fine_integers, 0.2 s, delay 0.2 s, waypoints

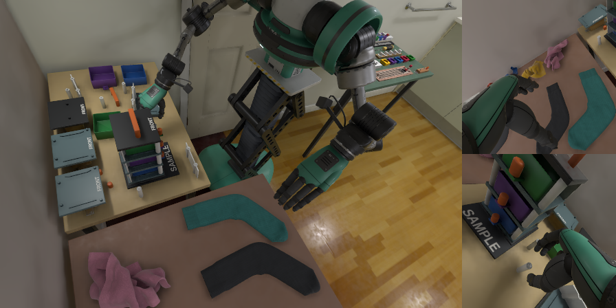R 499 -115 887, 3 1 -100, 99 17 3, 44, tips 15 18 125, 24 76 125, 7 76 125, -10 40 66, -21 39 60. L 381 431 1109, 0 0 -100, -100 0 0, 96, tips 15 12 123, 21 -106 124, 4 -106 126, -13 -107 122, -28 -104 102. Base. Camera 752 502 1599, -47 -38 -80, -78 60 18
49941,-11516,88740,20145,23821,394,4368,1479,1771,12456,2407,7646,12523,663,7633,12497,-976,3995,6560,-2104,3909,5956,38056,43054,110853,-22201,22190,-13,9600,1503,1214,12303,2111,-10567,12423,360,-10635,12586,-1255,-10690,12154,-2813,-10440,10221,0,0,0

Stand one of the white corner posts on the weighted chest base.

49943,-11504,88610,20171,23793,417,4302,1486,2010,12457,2405,7499,12521,661,7536,12495,-981,3990,6556,-2073,3914,5968,38044,43038,110848,-22211,22219,-2,9600,1503,1199,12308,2112,-10567,12423,367,-10598,12582,-1256,-10690,12155,-2814,-10439,10221,52,-52,-5
